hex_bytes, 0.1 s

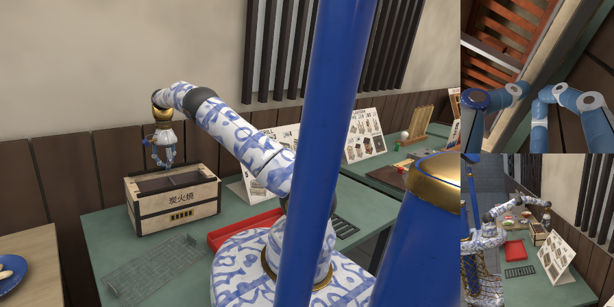R -224 454 942, 3 100 -5, -48 6 87, 6, tips 0 -17 146, 7 6 144, -4 6 145. Base. Camera 625, 2 38 92, 100 -5 0

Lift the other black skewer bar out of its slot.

8057FC82C800800800FFF800800800800800800800800800800800800
